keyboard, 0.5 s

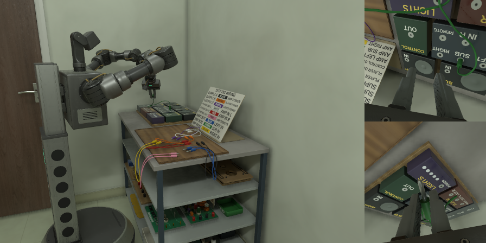R -192 277 1703, 4 86 51, -100 0 7, 14. L -193 254 1965, 50 85 -18, -14 28 95, 26. Base. Camera 501, 0 26 97, 100 0 0

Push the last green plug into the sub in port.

R> x13 L> a32 r12 s137 k34 e7 l2
